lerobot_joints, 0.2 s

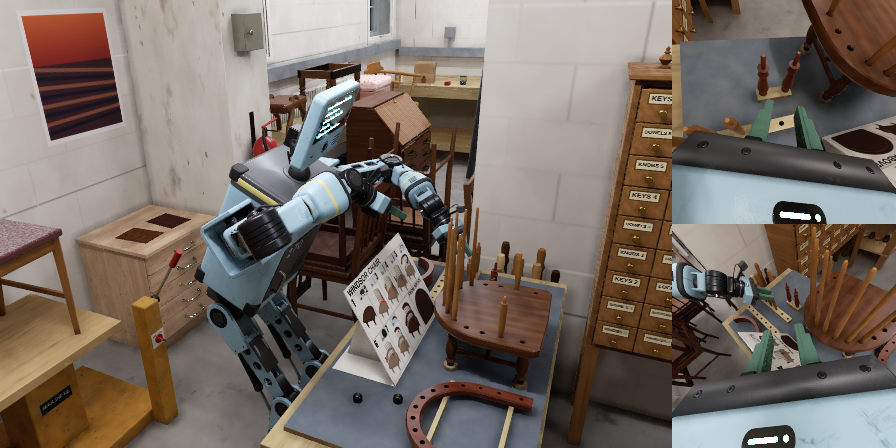R joints 149 45 -92 127 -91 46 41, 446 -29 1187, 48 66 -58, 81 -59 0, 30. L joints 115 68 -100 114 -123 36 38, 587 280 940, 69 -33 -65, -43 -90 1, 30. Torso joints 407. Base. Camera 890 -1379 1755, -40 83 -39, 91 42 -2
{"right_j1.pos": 149.4, "right_j2.pos": 45.0, "right_j3.pos": -92.4, "right_j4.pos": 127.1, "right_j5.pos": -91.5, "right_j6.pos": 46.3, "right_j7.pos": 41.5, "right_grip.pos": 28, "left_j1.pos": 115.1, "left_j2.pos": 67.7, "left_j3.pos": -99.7, "left_j4.pos": 114.2, "left_j5.pos": -123.2, "left_j6.pos": 36.2, "left_j7.pos": 38.2, "left_grip.pos": 28, "t1.pos": 407.4, "forward.pos": 0.0, "left.pos": 0.0, "turn_left.pos": 0.0}

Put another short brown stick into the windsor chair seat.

{"right_j1.pos": 149.4, "right_j2.pos": 45.0, "right_j3.pos": -92.4, "right_j4.pos": 127.0, "right_j5.pos": -91.4, "right_j6.pos": 46.3, "right_j7.pos": 41.4, "right_grip.pos": 28, "left_j1.pos": 111.9, "left_j2.pos": 72.9, "left_j3.pos": -101.4, "left_j4.pos": 118.0, "left_j5.pos": -131.8, "left_j6.pos": 34.3, "left_j7.pos": 44.6, "left_grip.pos": 28, "t1.pos": 407.1, "forward.pos": -0.1, "left.pos": -0.1, "turn_left.pos": 0.0}
